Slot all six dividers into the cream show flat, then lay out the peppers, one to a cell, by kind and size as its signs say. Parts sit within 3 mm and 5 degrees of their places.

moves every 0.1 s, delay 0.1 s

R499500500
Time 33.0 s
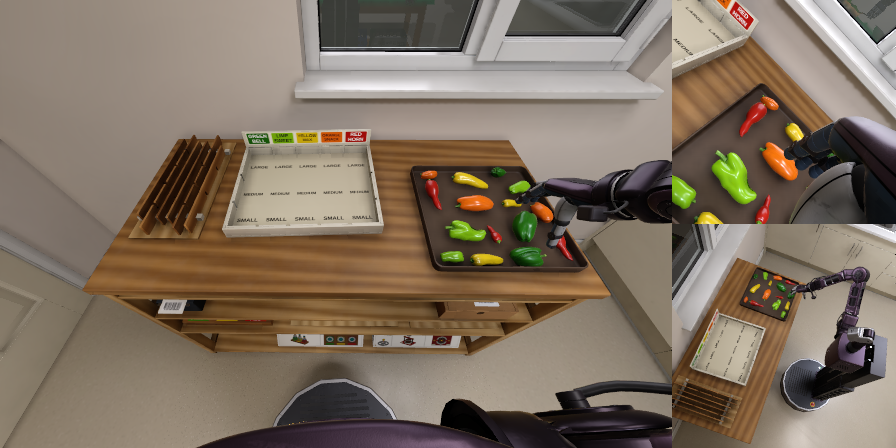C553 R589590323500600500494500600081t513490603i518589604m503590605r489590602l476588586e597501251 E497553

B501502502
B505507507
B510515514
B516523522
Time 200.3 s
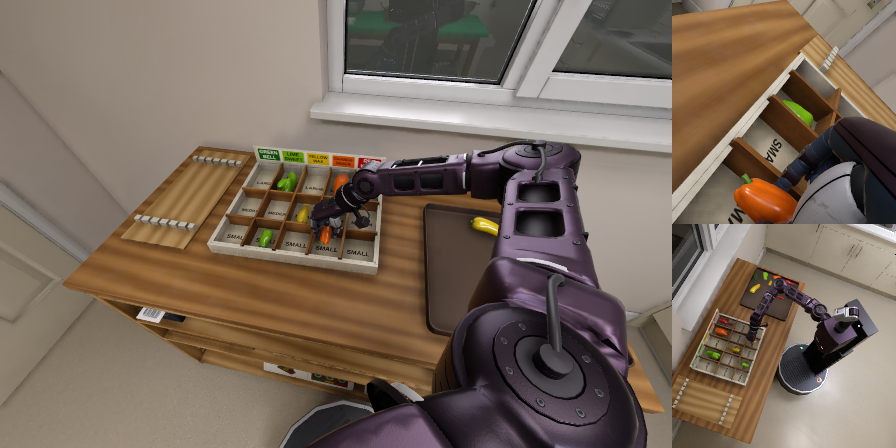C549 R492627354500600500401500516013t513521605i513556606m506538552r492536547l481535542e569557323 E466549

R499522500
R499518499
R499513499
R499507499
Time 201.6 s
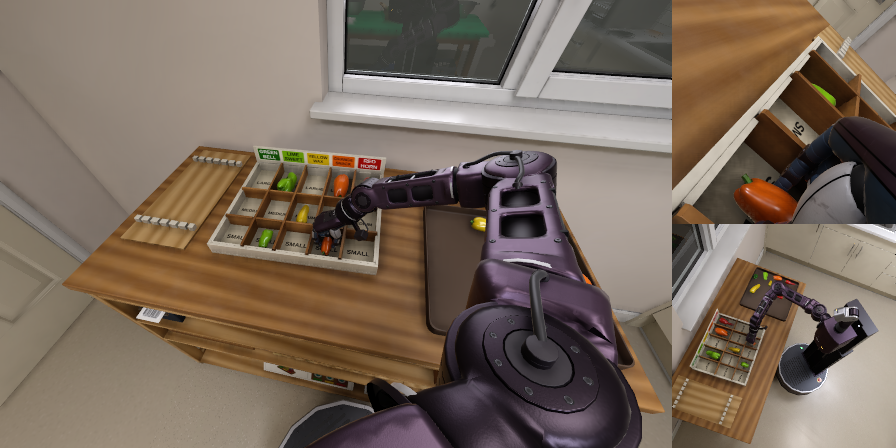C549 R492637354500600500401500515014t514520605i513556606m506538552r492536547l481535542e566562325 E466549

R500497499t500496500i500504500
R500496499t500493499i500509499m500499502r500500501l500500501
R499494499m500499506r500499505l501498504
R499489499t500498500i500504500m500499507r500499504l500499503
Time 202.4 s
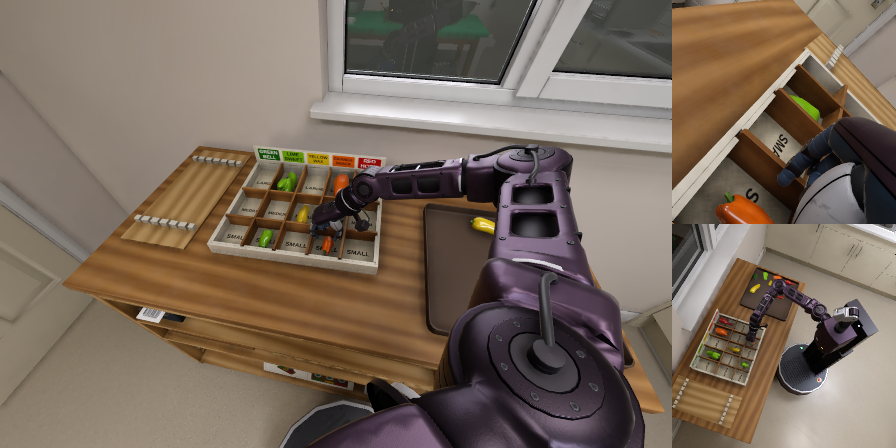C549 R492627354500600500401500515023t513514604i513564606m506536561r492533552l482533548e568559324 E466549

R512477498503480500500r500500502e509492495
R517487498505473500500l501500501e508495495
R520494498506469501500e506499496
R522499497506467501500r500501501e504502497
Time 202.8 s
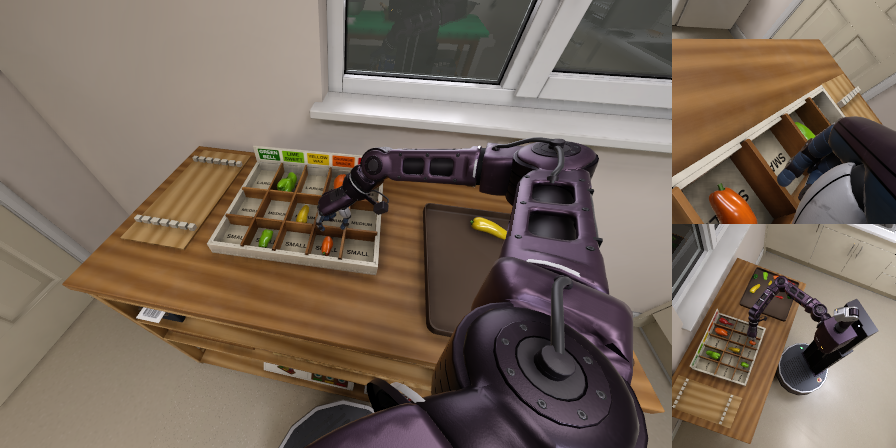C549 R497619354499600505401500485024t513514604i513564605m506537562r492533555l482532550e572556322 E466549

R522500497506467502500e501503499
R520500497505468502500e500501500
R518500498504471502500
R514500499503478502500
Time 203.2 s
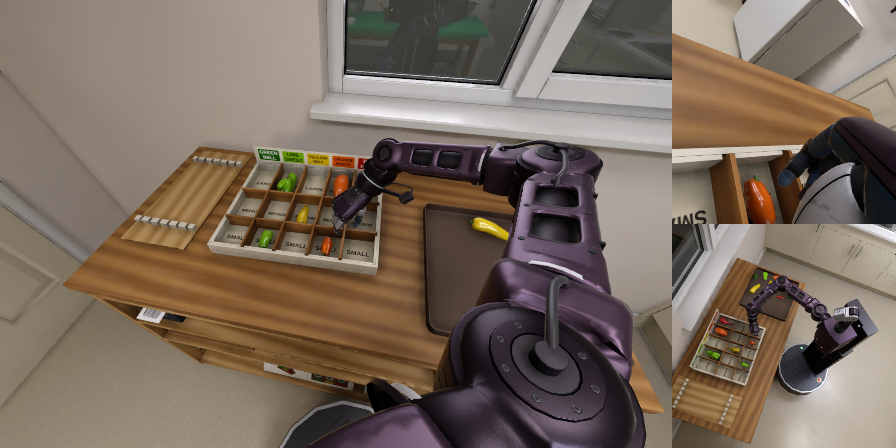C549 R506619353492599511418500443024t513514604i513564605m506537562r492534555l482533550e573556321 E466549

R509500499502486501500
R504500499502493501500
R501500499501497500500
hold
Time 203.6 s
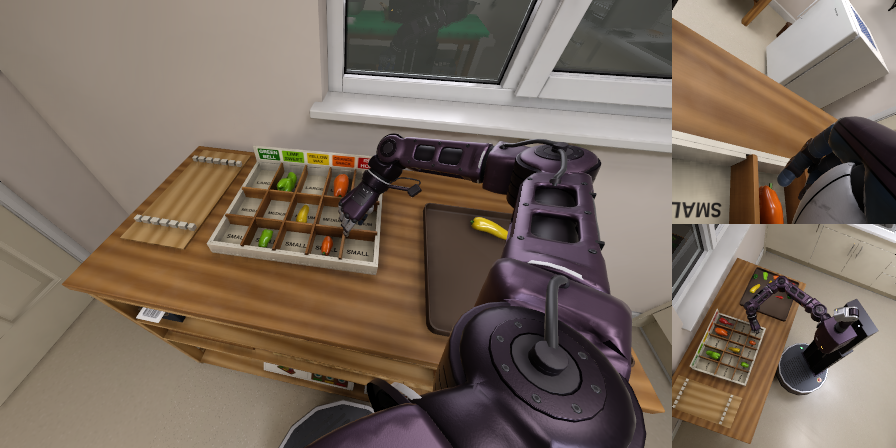C549 R510619353487598512429500429024t513514604i513564605m506537562r492534555l482533550e573557321 E466549

hold
R499499499
B499499496
B497496485
B494492468
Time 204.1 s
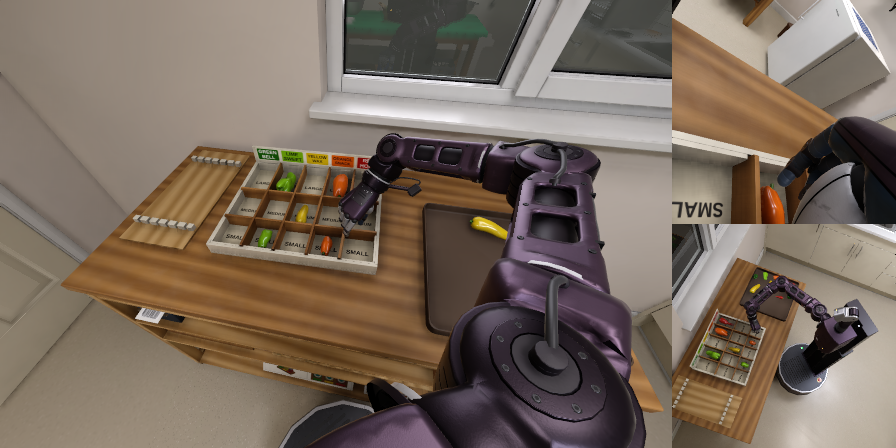C549 R510619353488599512430500429024t513514604i513564605m506537562r492534555l482533550e572557321 E466549

B491488452
B488485440
B486482431
B485481428
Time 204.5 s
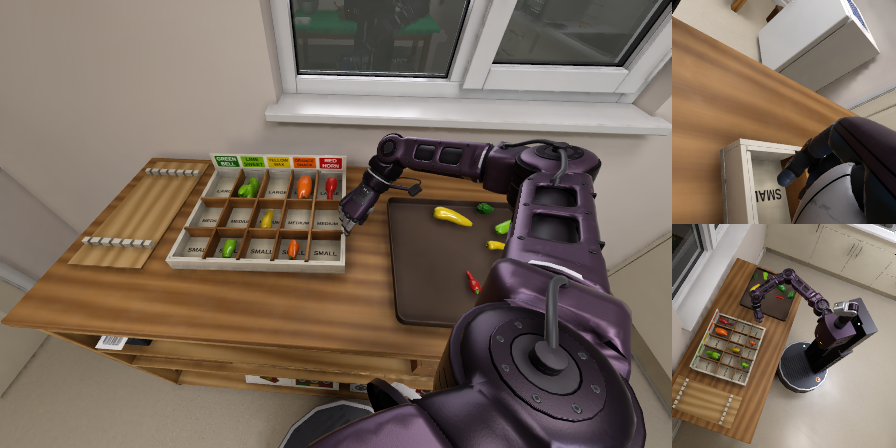C549 R510619353488599512429500429024t513514604i513564605m506537562r492534555l482533550e569557322 E466549

B486482429
B487484436
B489487447
B492490459
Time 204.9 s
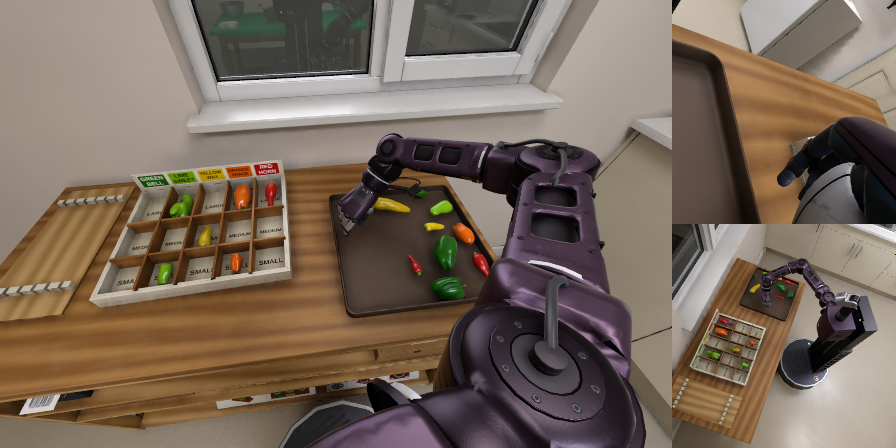C549 R509619353488599512429500429024t513514604i513564605m506537562r492534555l482533550e569557322 E466549

B496494476
B499497489
B499495486
B498491471
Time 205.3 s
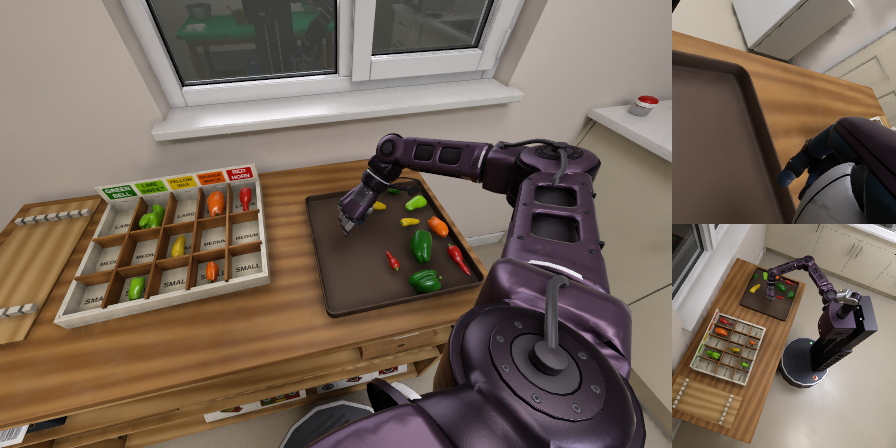C549 R509619353488599512429500429024t513514604i513564605m506537562r492534555l482533550e572557321 E466549

B496485453
B495480440
B494477432
B494477428
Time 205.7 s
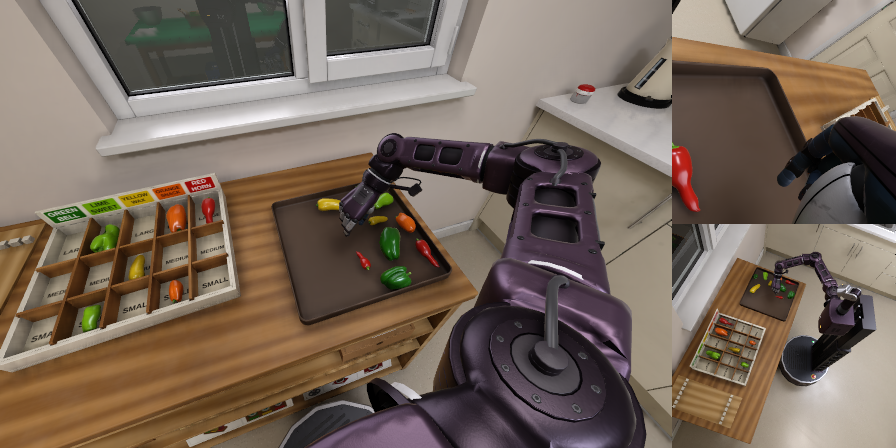C549 R510619353488599512429500429024t513514604i513564605m506537562r492534555l482533550e569557322 E466549

B494478430
B494480436
B495483449
B497488463
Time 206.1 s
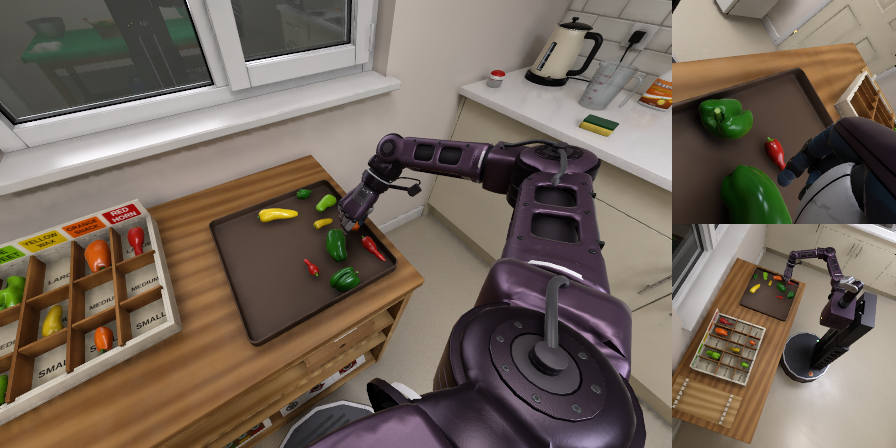C549 R509619353488599512429500429024t513514604i513564605m506537562r492534555l482533550e569557322 E466549

B499493480
hold
hold
hold
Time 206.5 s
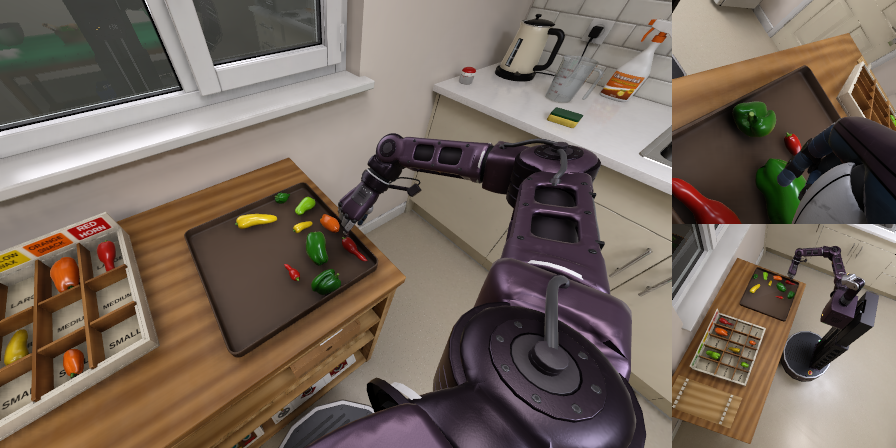C549 R509619353488599512429500429024t513514604i513564605m506537562r492534555l482533550e573557321 E466549

hold
hold
hold
hold
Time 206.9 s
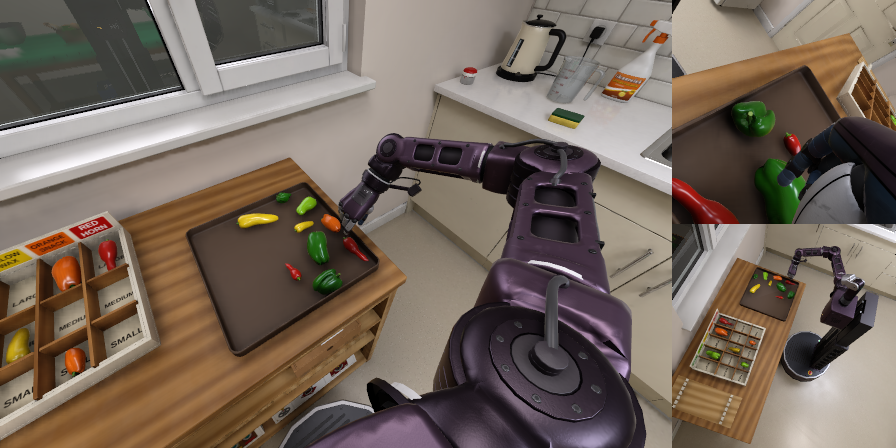C549 R509619353488599512429500429024t513514604i513564605m506537562r492534555l482533550e573557321 E466549

R499500499t500499500i500501500
R498504498t500496500i500504500
R498510496500501500500
R496519493500503500500
R494527492500504500500t500499500
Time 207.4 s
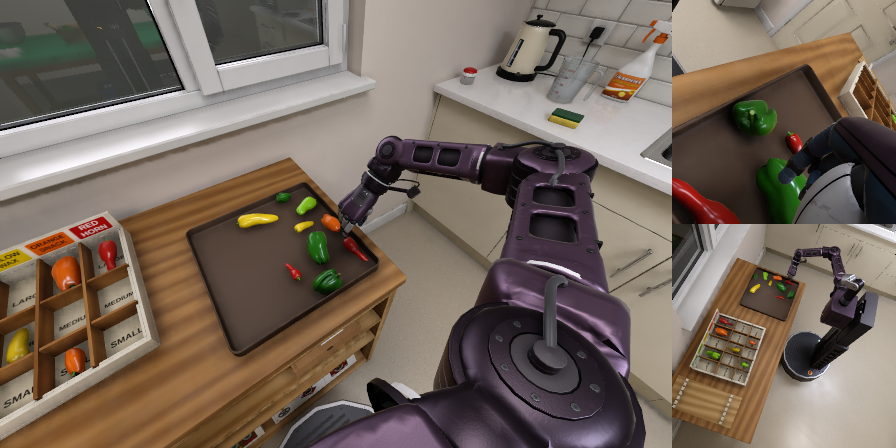C549 R509621353488599512429500429028t512512604i513567605m506537562r492534555l482533550e572557321 E466549

R495528493500503500500
R496525495501502500500
R498520497
R498514497
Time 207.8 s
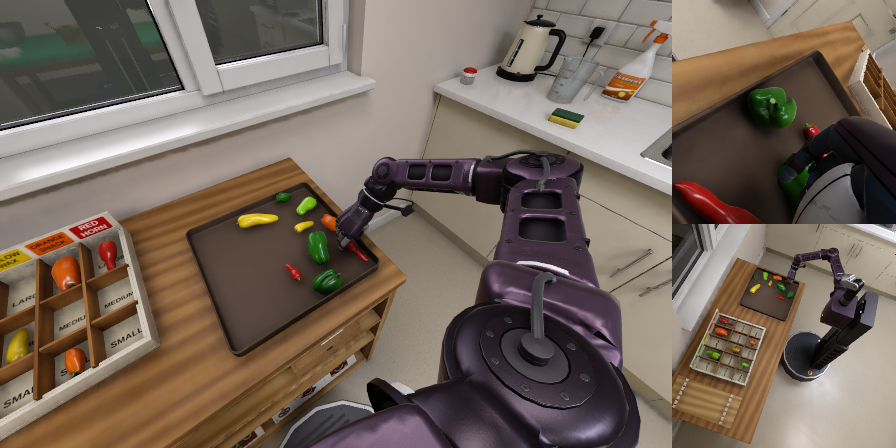C549 R507632350489599512426500433029t512511604i513568605m506537562r492534555l482533550e571561322 E466549

R496507495
R492502492
R489500490
R489498490
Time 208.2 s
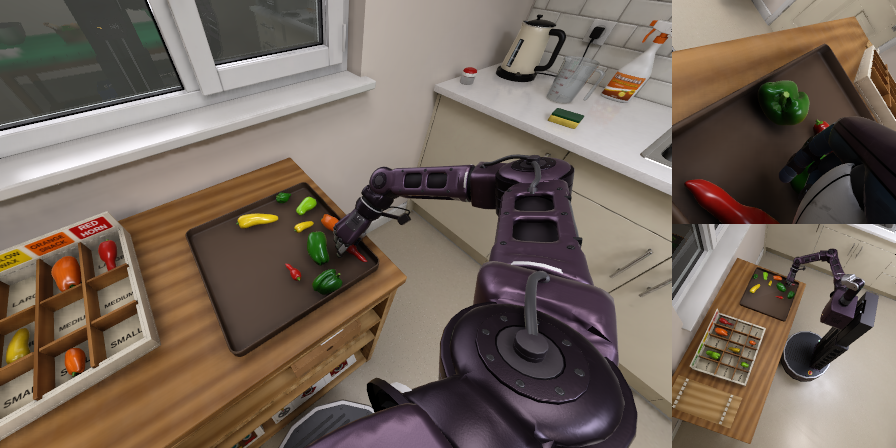C549 R506636349489598513426500433030t512510604i513568605m506537562r492534555l482533550e570563322 E466549

R494491495t501501500
R499483501
R503481507
R504485508
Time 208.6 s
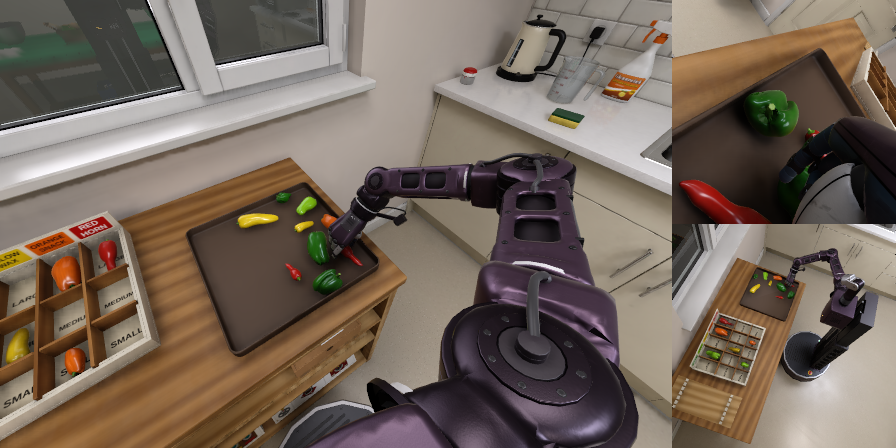C549 R504632347489599513426500433029t512510604i513568605m506537562r492534555l482533550e571561322 E466549

R503491505499500500500
R501496502
hold
hold
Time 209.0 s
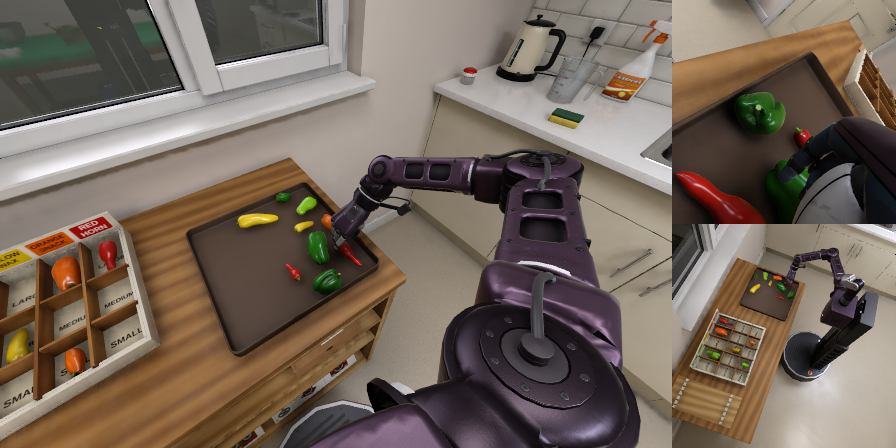C549 R505628349489599512426500433029t513510604i513568605m506537562r492534555l482533550e571560322 E466549

hold
R501505500t500499500i500501500
R502511501
R501517501e495502503
R500520500e494504503
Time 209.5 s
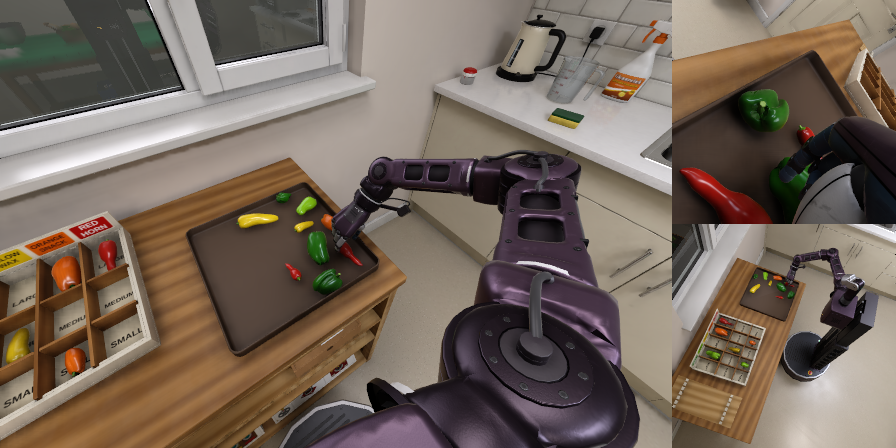C549 R505630350489599512426500433030t513510604i513568605m506537562r492534555l482533550e571561322 E466549

R500518500
R500515498
R500508498
R500502499
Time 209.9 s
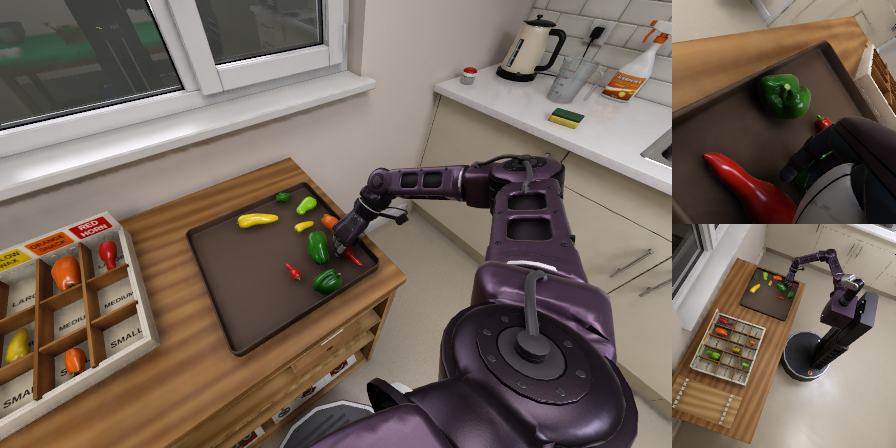C549 R506638350489599512426500433030t513510604i513569605m506537562r492534555l482533550e568563323 E466549

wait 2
R499500499
Rt500505500i500495500
hold
Rt500505500i500495500
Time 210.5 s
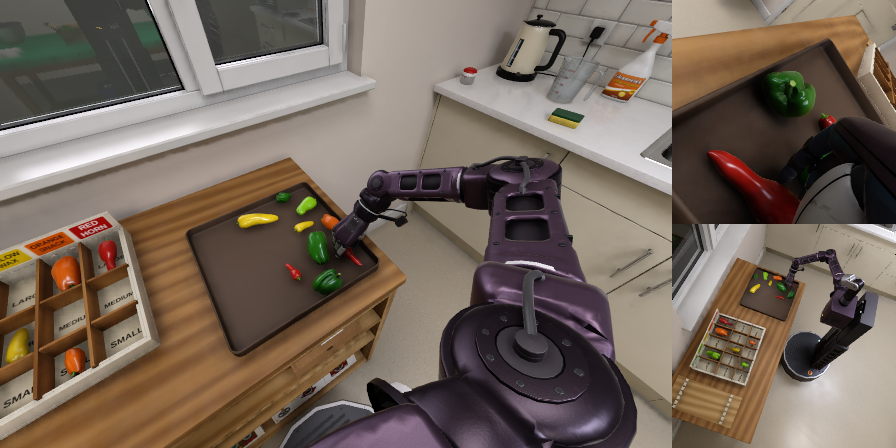C549 R505639350489599512426500433027t513512604i513566605m506537562r492534555l482533550e568564323 E466549

Rt500504500i500495500
Rt500504500i500495500
Rt500504500i500495500
Rt500504500i500495500
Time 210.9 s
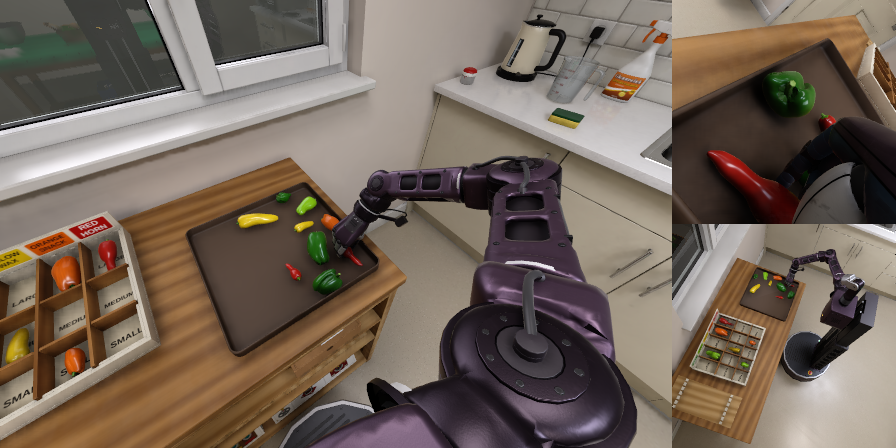C549 R505639350489599512426500433019t513517604i513560605m506537562r492534555l482533550e568564323 E466549

Rt500504500i500495500
Rt500499500i500499500
Rt500504499i500495499
Rt501509498i501491497m500500497r500500498l500500498
Rt501511498i501490497
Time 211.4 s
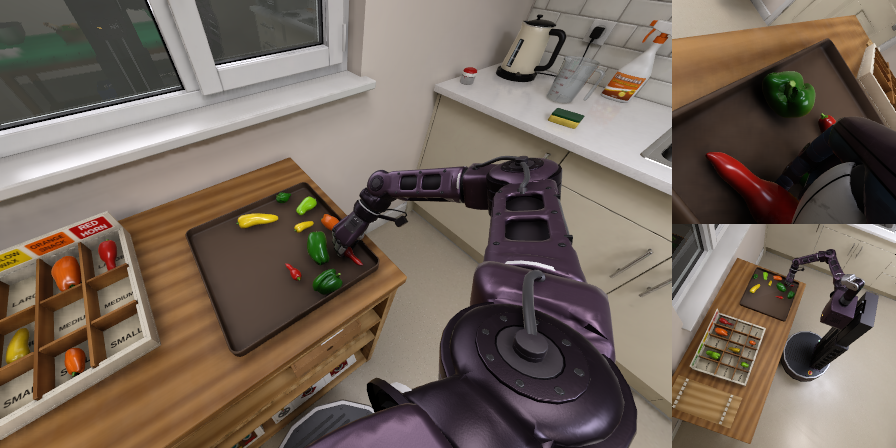C549 R505639350489599512426500433016t513518604i513557606m506537562r492534555l482533550e568564323 E466549

R500495499t501512498i502489497r500500497l501500498
R500487499i501490498m500500497l501500498
R499475499r500500498
R498463500i501489497m500500497r500500498l500500498
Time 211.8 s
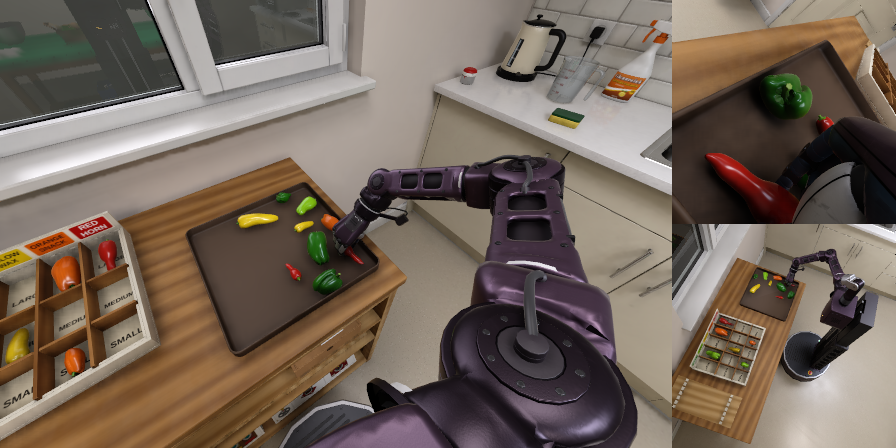C549 R506637350489599512426500433014t513520604i513556605m506537559r492534553l483533548e569563323 E466549

R489460502500502500500i502488497m500500497r500500498l500500498
R474467507500506500500r500500498
R457479513500510500500m500500498r500500498l500500498
R444490517500512500500e463499520
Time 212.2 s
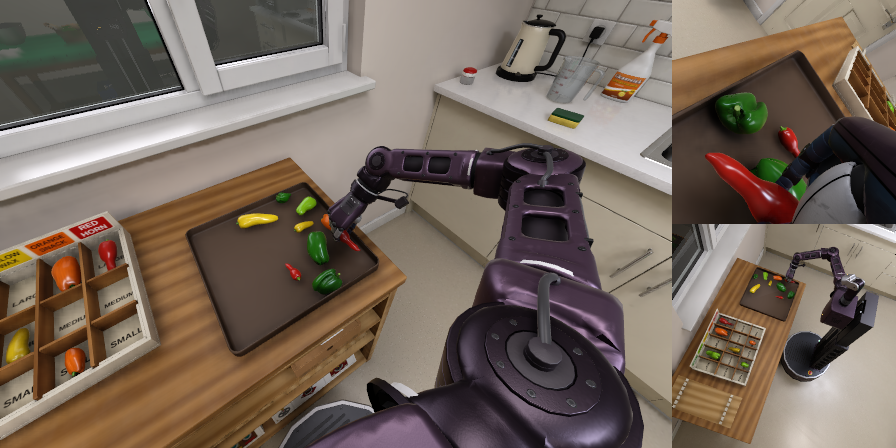C549 R501622352489599513424500436014t513520604i513556605m506537555r492533550l483533545e569559323 E466549

R438497519500514500500t500512497m500501498r499501498l500501499e455500521
R436500519500514500500e450501519
R437501519501515500500e449504515
R436501519501515500500e443503513
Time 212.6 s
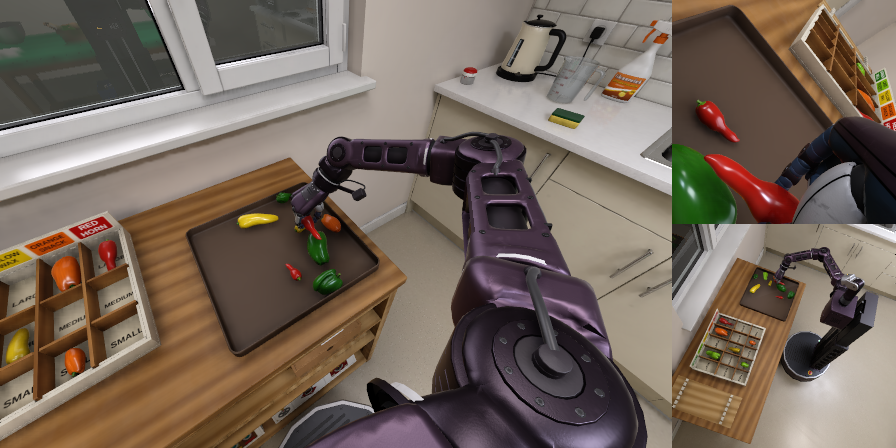C549 R478620359492599514413500451014t512520604i513556605m506538553r492534548l482533544e553559331 E466549

R438501518501514500500e443503508
R442501518501513501500t502511497r500501499l500501499e445503503
R452502514501511501500
R467501509501508500500
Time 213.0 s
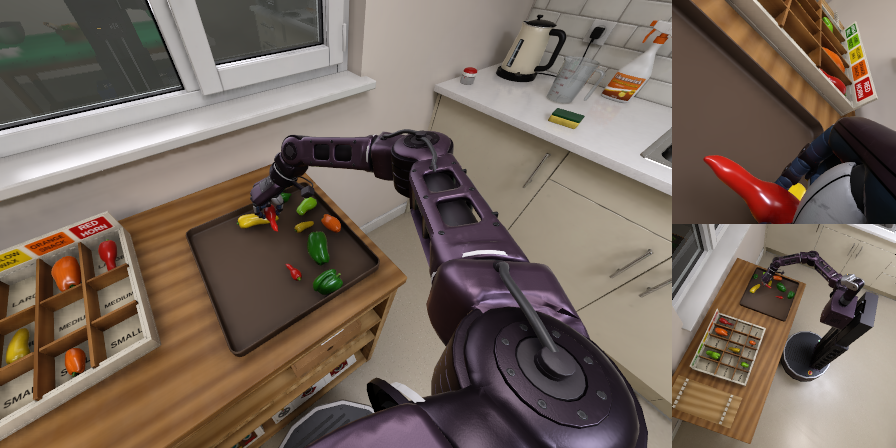C549 R453621367495599515405500468014t512520604i513556605m506538553r491535548l482534544e529560335 E466549

R482500505501505500500
R493500502
hold
hold
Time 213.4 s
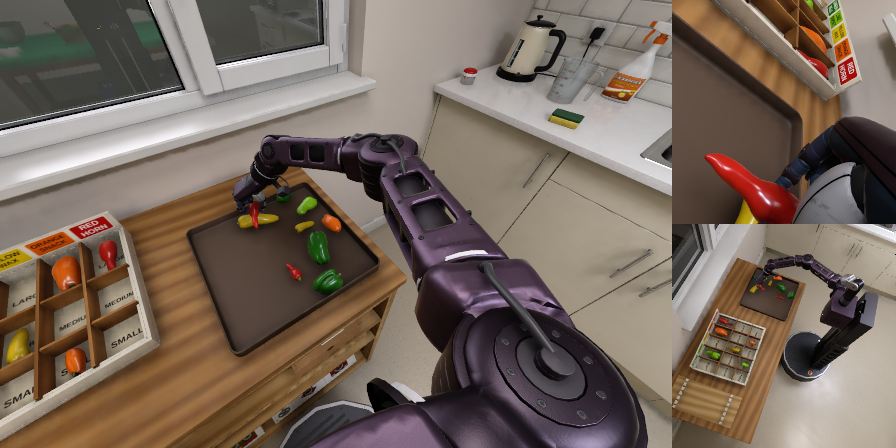C549 R444621370496599516403500476014t513520604i513556605m506538553r492535547l482535543e520561334 E466549

hold
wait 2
R501499498
hold
hold
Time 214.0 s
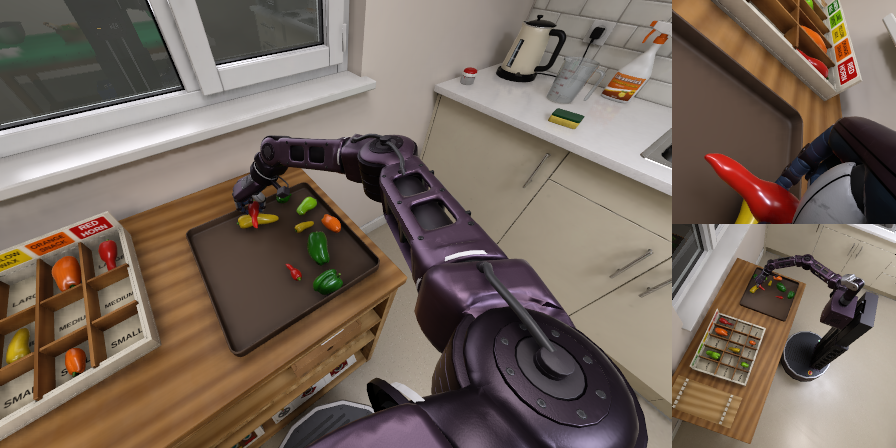C549 R444621370496599516403500476014t513520604i513556605m506538553r492535547l482535543e520561334 E466549

hold
B500502504
B501507516
B502514532
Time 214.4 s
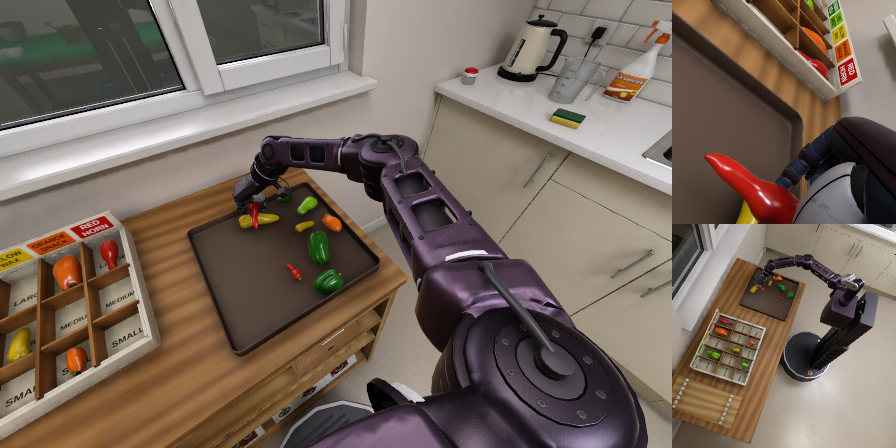C549 R444621370496599516403500476014t513520604i513556605m506538553r492535547l482535543e520561334 E466549

B502521549
B502527561
B503530568
B503531571
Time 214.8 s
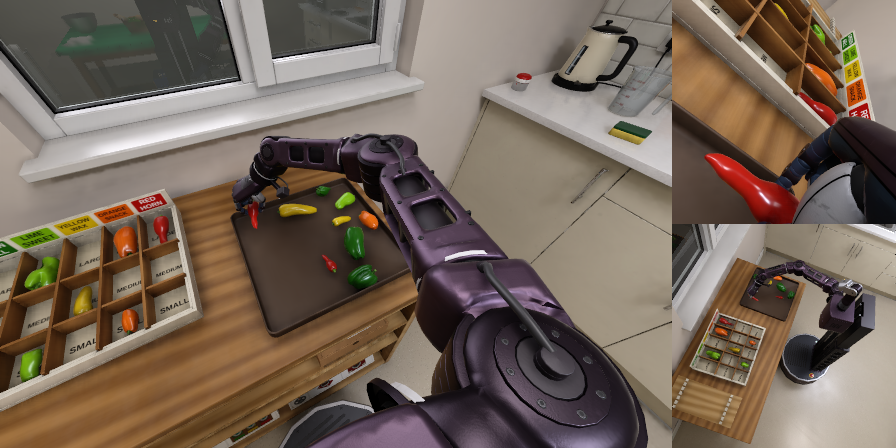C549 R443621370496599516403500476014t513520604i513556605m506538553r492535547l482535543e524561334 E466549

B503530570
B502527563
B502523552
B501517537
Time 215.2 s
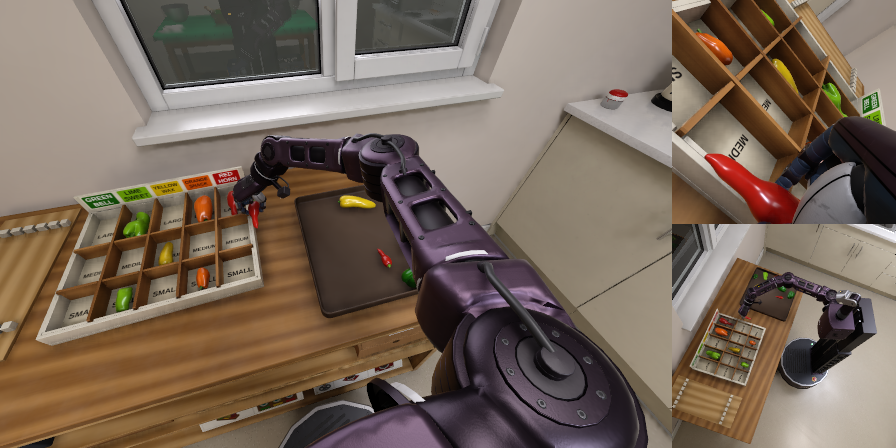C549 R444621370496599516403500476014t513520604i513556605m506538553r492535547l482535543e524561334 E466549

B501508519
hold
hold
hold
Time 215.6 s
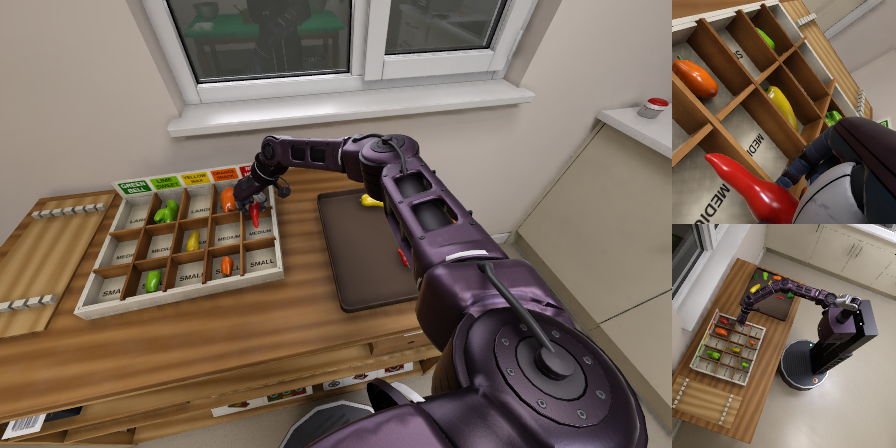C549 R444621370496599516403500476014t513520604i513556605m506538553r492535547l482535543e520561334 E466549

hold
hold
hold
hold
